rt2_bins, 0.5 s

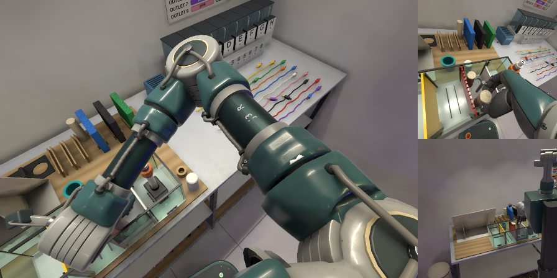R 355 113 179, 1 28 -96, 84 -52 -14, 25, tips 15 26 124, 24 65 125, 6 66 125, -10 43 56, -22 42 51. Base. Head -28 54. Camera 118 -36 700, 51 -27 -81, -47 -88 0

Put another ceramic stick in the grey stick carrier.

0 128 128 99 128 127 129 228 128 128 128 128 128 128 128 128 128 128 128 128 128 128 128 128 128 128 128 128
